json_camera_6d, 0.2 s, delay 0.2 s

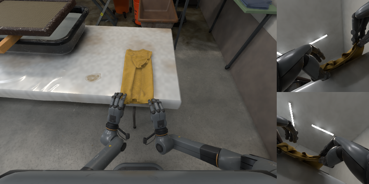R 66 55 658, -23 -76 61, 0 -63 -78, 0, tips 16 36 124, 24 50 125, 6 52 126, -13 48 121. L -78 39 681, 30 -75 60, 1 63 78, 46, tips 17 -14 124, 26 -77 125, 6 -77 125, -15 -78 121. Base. Head 0 55. Camera 1324, 0 -57 -82
{"right": {"position": [0.066, 0.055, 0.658], "rotation": [-0.973, 0.181, -0.144, -0.001, -0.626, -0.780], "gripper": 0.000, "thumb": [0.016, 0.036, 0.124], "index": [0.024, 0.050, 0.125], "middle": [0.006, 0.052, 0.126], "ring": [-0.013, 0.048, 0.121]}, "left": {"position": [-0.078, 0.039, 0.681], "rotation": [0.955, 0.226, -0.192, 0.008, 0.627, 0.779], "gripper": 0.046, "thumb": [0.017, -0.014, 0.124], "index": [0.026, -0.077, 0.125], "middle": [0.006, -0.077, 0.125], "ring": [-0.015, -0.078, 0.121]}, "base": [0.000, 0.000, 0.000], "head": [0.001, 0.960]}

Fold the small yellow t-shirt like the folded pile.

{"right": {"position": [0.066, 0.055, 0.658], "rotation": [-0.973, 0.181, -0.144, -0.001, -0.626, -0.780], "gripper": 0.000, "thumb": [0.023, 0.076, 0.103], "index": [0.022, 0.025, 0.112], "middle": [0.006, 0.037, 0.117], "ring": [-0.013, 0.048, 0.121]}, "left": {"position": [-0.078, 0.040, 0.683], "rotation": [0.955, 0.226, -0.192, 0.009, 0.626, 0.779], "gripper": 0.033, "thumb": [0.017, -0.021, 0.124], "index": [0.026, -0.069, 0.125], "middle": [0.006, -0.069, 0.125], "ring": [-0.015, -0.070, 0.121]}, "base": [0.000, 0.000, 0.000], "head": [0.003, 0.960]}
